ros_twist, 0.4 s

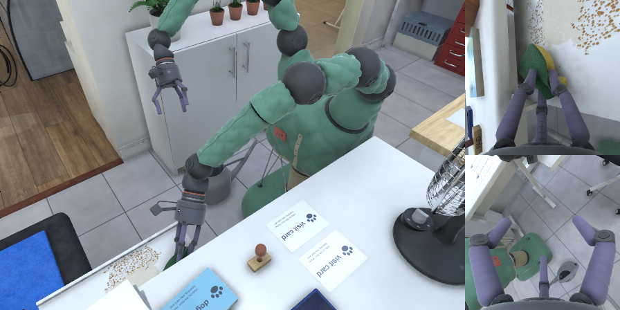R 535 -190 841, 21 71 -67, 96 -30 -1, 102. L 759 193 690, 60 51 -62, 32 -86 -39, 25. Camera 894 597 1462, -43 -57 -70, -80 60 0

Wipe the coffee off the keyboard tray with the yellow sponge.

right_twist: {linear: {x: 0.000, y: 0.000, z: 0.000}, angular: {x: 0.00, y: 0.00, z: 0.00}}
right_gripper: {position: 0.102}
left_twist: {linear: {x: 0.132, y: 0.064, z: -0.016}, angular: {x: 0.04, y: -0.06, z: 0.42}}
left_gripper: {position: 0.021}
